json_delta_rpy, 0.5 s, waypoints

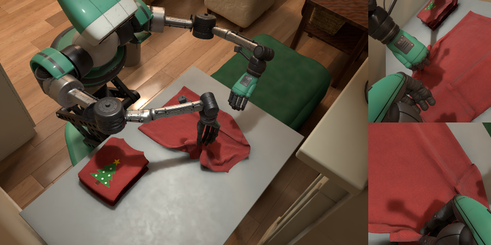R 605 0 844, 15 -52 -84, -16 83 -54, 0, tips 16 40 125, 22 53 126, 4 51 126, -13 47 122, -27 49 109. L 631 212 904, 7 -1 -100, 9 100 0, 28, tips 15 -26 124, 21 -68 125, 4 -68 125, -12 -68 122, -28 -70 109. Base. Camera 912 -602 1952, -30 47 -83, 80 60 5

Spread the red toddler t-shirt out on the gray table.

{"right": {"position": {"x": -3.1, "y": 11.1, "z": -9.4}, "rotation": {"roll": 2.0, "pitch": 0.3, "yaw": 0.0}, "thumb": {"thumb_x": 4.3, "thumb_y": 39.2, "thumb_z": -21.4}, "index": {"index_x": -2.7, "index_y": -22.7, "index_z": -10.5}, "middle": {"middle_x": 0.7, "middle_y": -10.5, "middle_z": -5.6}, "ring": {"ring_x": 0.0, "ring_y": 0.4, "ring_z": 0.0}, "little": {"little_x": 0.1, "little_y": 0.0, "little_z": 0.0}}, "left": {"thumb": {"thumb_x": 0.2, "thumb_y": 0.6, "thumb_z": 0.0}, "index": {"index_x": 0.0, "index_y": 0.1, "index_z": 0.0}, "middle": {"middle_x": 0.0, "middle_y": 0.1, "middle_z": 0.0}, "ring": {"ring_x": -0.5, "ring_y": -0.3, "ring_z": 0.3}, "little": {"little_x": 0.1, "little_y": -0.1, "little_z": 0.0}}}
